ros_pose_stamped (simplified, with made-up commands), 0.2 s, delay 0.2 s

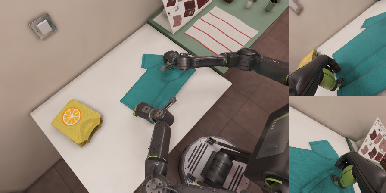R 629 -238 29, 11 -7 -99, 82 -56 13, 28, tips 15 25 124, 21 68 125, 4 68 125, -12 69 122, -28 71 109. L 570 87 25, 13 -1 -99, -99 4 -13, 24, tips 15 -28 124, 21 -66 125, 4 -66 125, -12 -67 122, -28 -69 109. Base. Camera 349 332 942, 27 -32 -91, -82 -57 -4
right_pose: {position: {x: 0.6290, y: -0.2380, z: 0.0286}, orientation: {x: 0.882, y: 0.467, z: 0.035, w: 0.056}}
right_gripper: {position: 0.0277}
right_thumb: {thumb_x: 0.0151, thumb_y: 0.0255, thumb_z: 0.1240}
right_index: {index_x: 0.0211, index_y: 0.0683, index_z: 0.1249}
right_middle: {middle_x: 0.0041, middle_y: 0.0681, middle_z: 0.1250}
right_ring: {ring_x: -0.0125, ring_y: 0.0688, ring_z: 0.1216}
right_little: {little_x: -0.0277, little_y: 0.0710, little_z: 0.1092}
left_pose: {position: {x: 0.5702, y: 0.0865, z: 0.0249}, orientation: {x: -0.693, y: 0.718, z: -0.049, w: 0.046}}
left_gripper: {position: 0.0237}
left_thumb: {thumb_x: 0.0152, thumb_y: -0.0275, thumb_z: 0.1243}
left_index: {index_x: 0.0209, index_y: -0.0661, index_z: 0.1251}
left_middle: {middle_x: 0.0043, middle_y: -0.0665, middle_z: 0.1251}
left_ring: {ring_x: -0.0123, ring_y: -0.0668, ring_z: 0.1217}
left_little: {little_x: -0.0275, little_y: -0.0686, little_z: 0.1094}
base: {forward: 0.0000, left: 0.0000, turn_left: 0.000}

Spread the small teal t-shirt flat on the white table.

right_pose: {position: {x: 0.6418, y: -0.2428, z: 0.0453}, orientation: {x: 0.867, y: 0.496, z: 0.028, w: 0.043}}
right_gripper: {position: 0.0275}
right_thumb: {thumb_x: 0.0152, thumb_y: 0.0256, thumb_z: 0.1240}
right_index: {index_x: 0.0211, index_y: 0.0684, index_z: 0.1249}
right_ring: {ring_x: -0.0125, ring_y: 0.0685, ring_z: 0.1216}
right_little: {little_x: -0.0273, little_y: 0.0704, little_z: 0.1092}
left_pose: {position: {x: 0.5832, y: 0.0856, z: 0.0401}, orientation: {x: -0.693, y: 0.719, z: -0.041, w: 0.038}}
left_gripper: {position: 0.0238}
left_thumb: {thumb_x: 0.0151, thumb_y: -0.0266, thumb_z: 0.1247}
left_index: {index_x: 0.0209, index_y: -0.0667, index_z: 0.1253}
left_middle: {middle_x: 0.0043, middle_y: -0.0665, middle_z: 0.1250}
left_little: {little_x: -0.0280, little_y: -0.0688, little_z: 0.1094}
